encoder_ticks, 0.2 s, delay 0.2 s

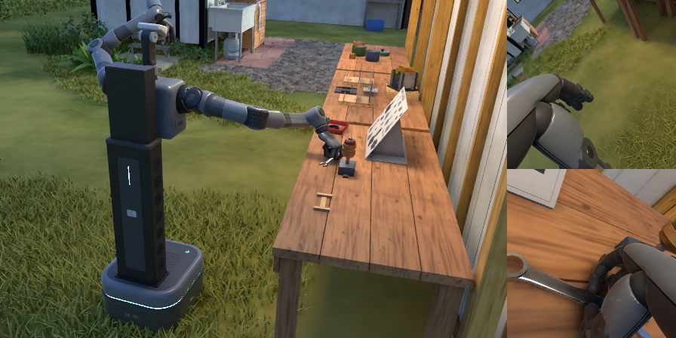R joints -34 82 19 82 51 -83 104, 272 -807 849, -1 -1 -100, -47 -88 1, 3, tips 17 31 107, 25 58 109, 6 44 65, -13 41 58. L joints 98 70 -49 100 85 -99 52, 577 185 1253, 0 0 -100, -100 -1 0, 96, tips 17 13 122, 29 -106 123, 6 -107 125, -18 -107 121. Torso joints 566. Base. Camera -1837 -1077 1719, 87 27 -41, 31 -95 4
1661,2986,2263,2978,2624,1102,3230,3,17,31,107,25,58,109,6,44,65,-13,41,58,3158,2842,1488,3190,3015,921,2642,96,17,13,122,29,-106,123,6,-107,125,-18,-107,121,566,0,0,2048

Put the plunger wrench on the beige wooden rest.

1653,2987,2280,2981,2625,1094,3223,0,19,34,106,25,55,107,6,44,65,-13,42,57,3157,2843,1488,3190,3015,921,2641,96,17,13,122,29,-106,123,6,-107,125,-18,-107,121,566,0,0,2048
